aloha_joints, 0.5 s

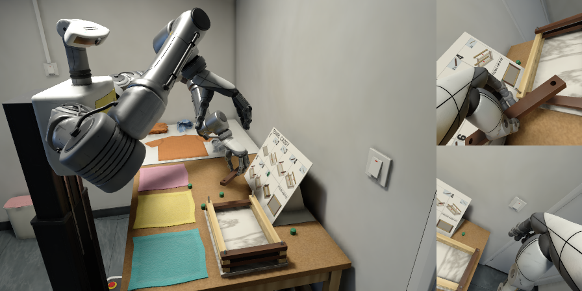R joints 73 78 -28 118 -96 101 -126, 499 -259 515, 0 0 -100, 100 0 0, 104, tips 9 -10 133, 25 112 135, 7 113 135, -11 113 131. L joints 82 64 -114 122 22 -31 80, 574 152 155, 0 0 -100, -79 61 0, 21, tips 15 -32 134, 25 -69 135, 7 -69 136, -11 -67 132. Torso joints 783. Base. Camera 465 -1010 771, 3 92 -39, 100 -4 -2
[1.430, 1.114, -1.989, 2.131, 0.389, -0.549, 1.394, 0.20, 0.015, -0.032, 0.134, 0.025, -0.069, 0.135, 0.007, -0.069, 0.136, -0.011, -0.067, 0.132, 1.281, 1.365, -0.482, 2.056, -1.676, 1.759, -2.206, 1.00, 0.009, -0.010, 0.133, 0.025, 0.112, 0.135, 0.007, 0.113, 0.135, -0.011, 0.113, 0.131, 0.783, 0.000, 0.000, 0.000]

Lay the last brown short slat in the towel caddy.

[1.541, 1.035, -2.101, 2.079, 0.464, -0.301, 1.153, 0.05, 0.016, -0.048, 0.130, 0.024, -0.061, 0.133, 0.007, -0.065, 0.134, -0.011, -0.064, 0.131, 1.280, 1.365, -0.482, 2.057, -1.675, 1.759, -2.206, 1.00, 0.009, -0.010, 0.133, 0.025, 0.112, 0.135, 0.007, 0.113, 0.135, -0.011, 0.113, 0.131, 0.783, 0.000, 0.000, 0.000]
